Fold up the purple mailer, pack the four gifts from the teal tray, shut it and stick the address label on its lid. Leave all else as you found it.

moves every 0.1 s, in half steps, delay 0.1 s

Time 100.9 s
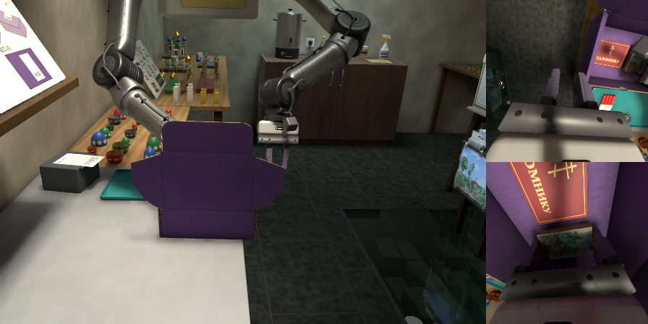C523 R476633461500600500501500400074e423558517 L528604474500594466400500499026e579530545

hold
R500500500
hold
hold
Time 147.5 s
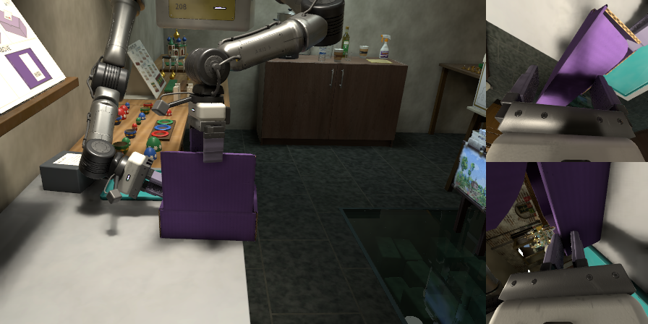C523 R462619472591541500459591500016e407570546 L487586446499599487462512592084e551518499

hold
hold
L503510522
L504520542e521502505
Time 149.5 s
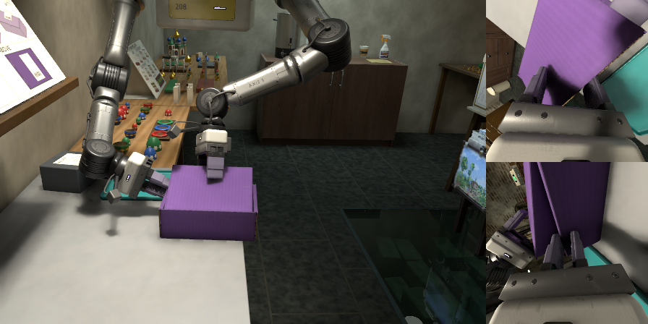C523 R462619471591541500459591500016e407570546 L488611471501589454463543582064e559534507

L498502498502498502497
hold
hold
L501512506516500502510
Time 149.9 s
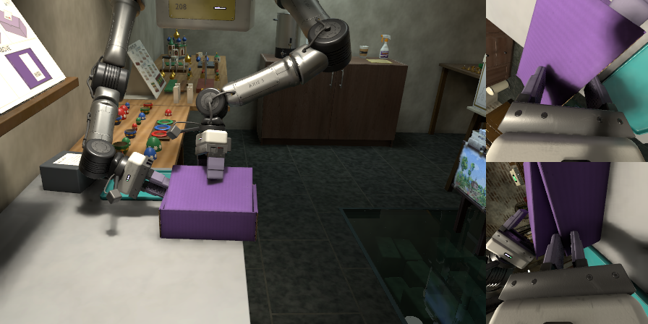C523 R462619471591541500459591500016e407570546 L487611471501589455463542583067e559534507

R496506503501500504514 L502522514535500501500
R480488501501502504500 L504524516544500500500
R462468503500508502500 L504522514547500502500
R457464508498526500500 L499518510545498502500
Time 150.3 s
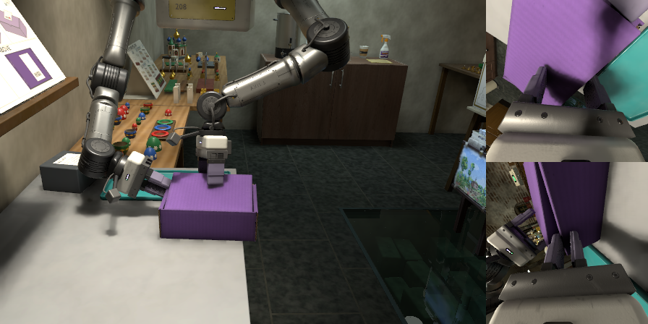C523 R461618471591542500458591500014e405570547 L488614473501596474463525590065e557533507

R464474515494544501500 L499516504536498501500
R471484524492556499500 L501510504522500501500
R471486526492564497500 L501506504
R469488526492568497500
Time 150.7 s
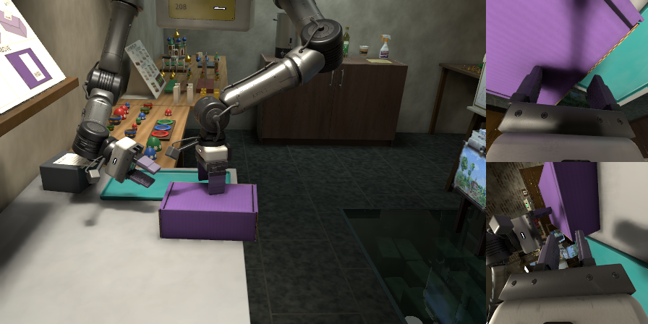C523 R453612474587542473459591509030e397579566 L488617474500600499463501593078e554534506

R467488527492568497500
R465486527490568497500
R468486529490568497500e590524611
R468486529490568497500e631514603
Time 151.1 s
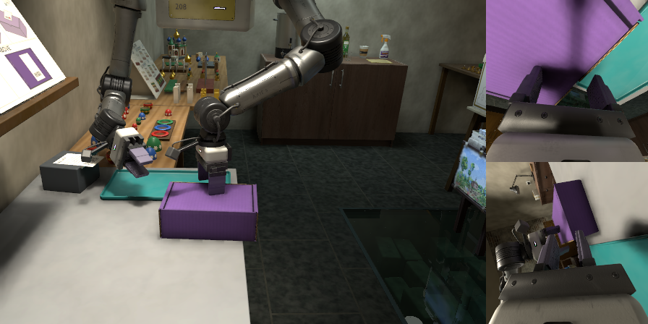C523 R445609480563537431468592521030e400586591 L488617474500600500463500593078e554534506

R468490529492564497500e647498585
R476496519496540499500
R491500507498516500500
hold
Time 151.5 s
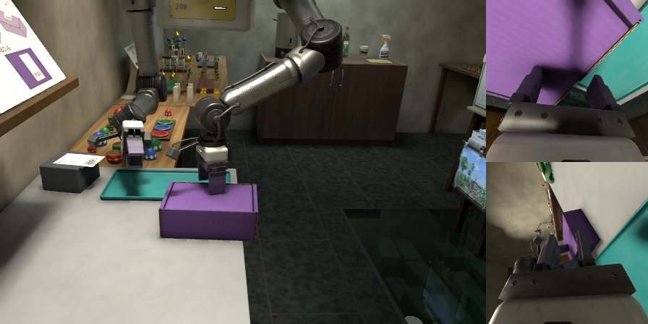C523 R439607485529532410480594527030e425587609 L488617475500600500463500593077e554534506

hold
hold
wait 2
R502498498498500500500
R503492494494502497500
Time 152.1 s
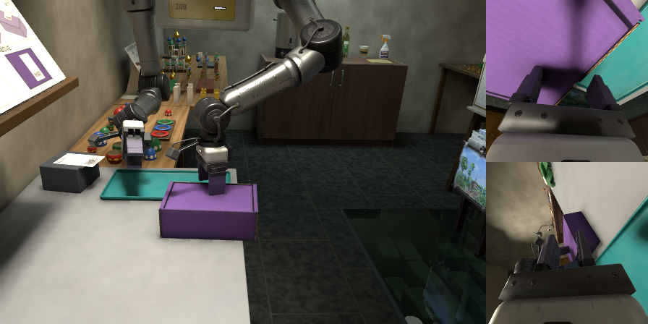C523 R439606485528531409480594527030e426587609 L488618475500600500463500593077e554534506

R505484489489504495500
R506478487485506494500
R508474485483508492500
R506470485481510491500
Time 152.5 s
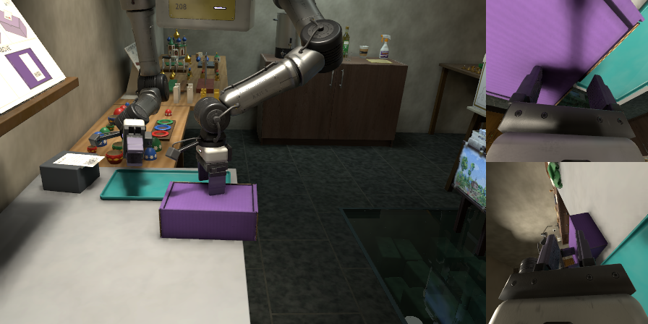C523 R440603483526524406484597520030e426587608 L488618475500600500463500593077e554534506

R504468485476514487500
R498466486476518485500
R494466487476520485500
R488470489476524485500e492502489
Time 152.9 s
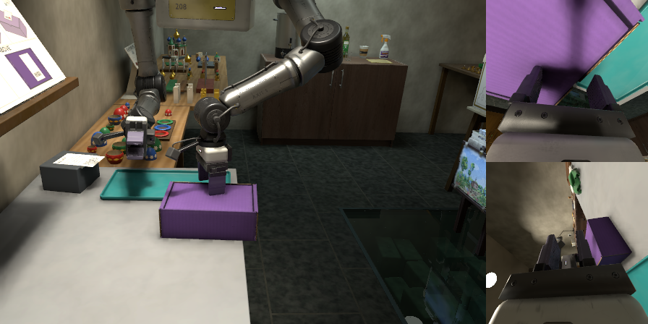C523 R440596480517506402494600505030e424587606 L488618475500600500463500593077e554534506

R483474494477528483500e490502489
R478482499481532482500e490502489
R472490504485536482500e488502487
R465500511490540483500e488500487
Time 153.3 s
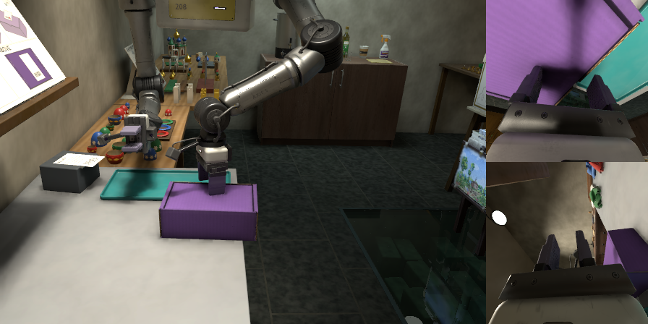C523 R437591478496489401506599488030e423588604 L488618475500600500463500593077e554534506

R462510515494542485500e488500487
R463520521498544484500e490500485
R462530529502544486500e490502487
R462538535508544487500e490500489
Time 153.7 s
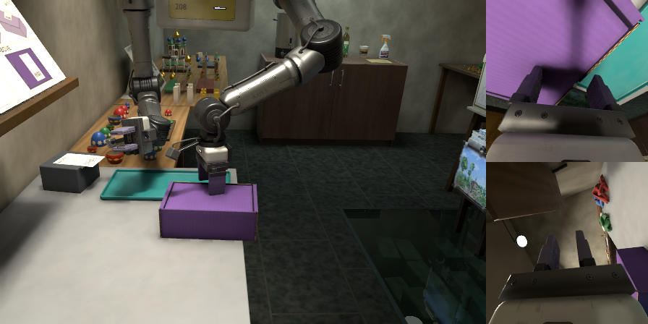C523 R429593482465486407513597480030e420588601 L488618475500600500463500593077e554534506

R463544541513544488500e490500487
R468546545515544490500e490500487
R472546548519542493500e492500489
R477544550522538495500e492500489
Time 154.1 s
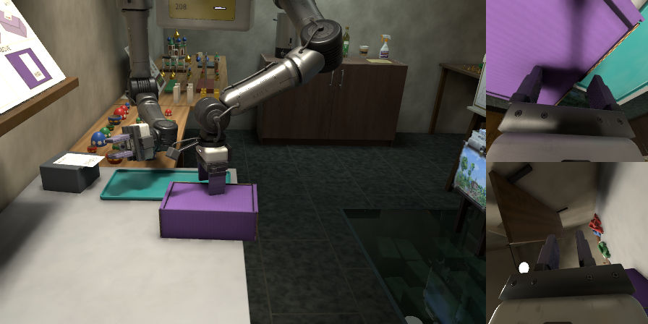C523 R422602490436497423515597484030e418588599 L488618475500600500463500593077e554534506

R479542551520536495500e493500491
R483538551520534497500e493500491
R488532548520530497500e495500493
R490528544520524497500e495500495
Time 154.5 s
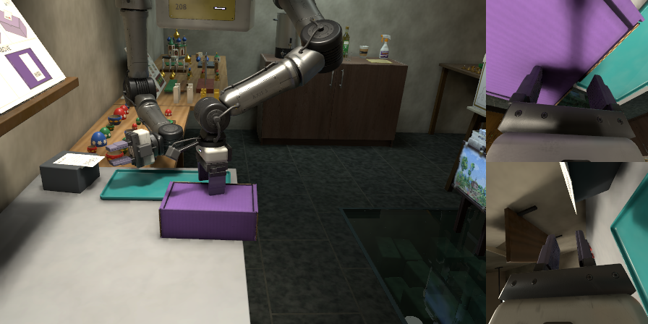C523 R417611501418510443515599495030e416588597 L488618475500600500463500593077e554534506

R491522538516520500500e495500495
R494516529512516500500e495500495
R497512521510512501500e497500494
R498508514506508501500e499498496
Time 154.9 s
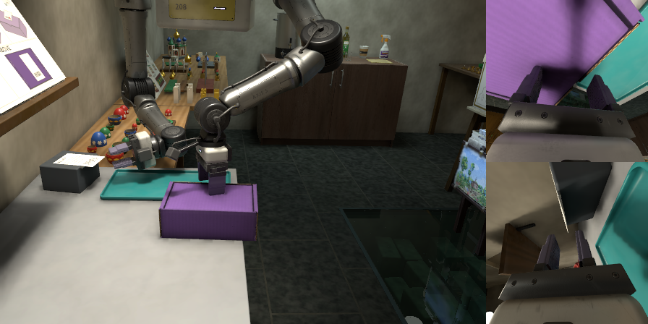C523 R415616510411516458516599504030e415588596 L488618475500600500463500593077e554534506

hold
hold
hold
R487500494
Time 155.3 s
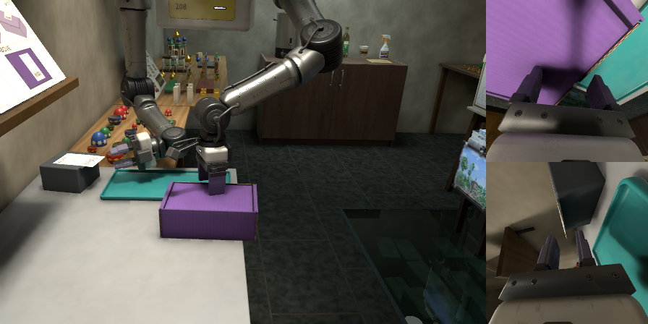C523 R415617512409517462516599506030e414588595 L488618475500600500463500593077e554534506

R474502489
R470502488502500498500
R472502488
R470500488
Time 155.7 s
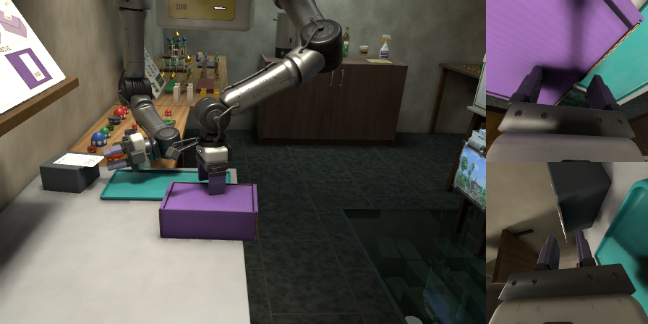C523 R410617509409518462517598507030e412588595 L488618475500600500463500593077e554534506

R472500488500500500470
R483500492
hold
hold
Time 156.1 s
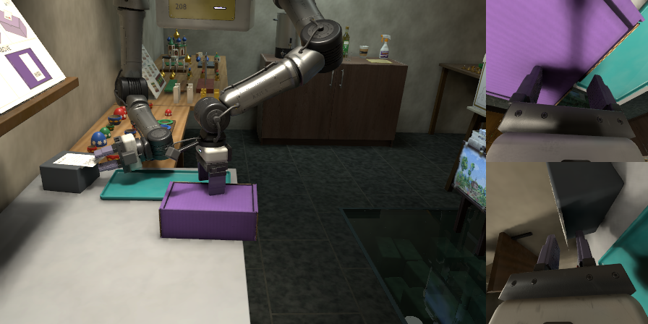C523 R406617507409518462517598507030e410588594 L488618475500600500463500593077e554534506

hold
hold
hold
hold
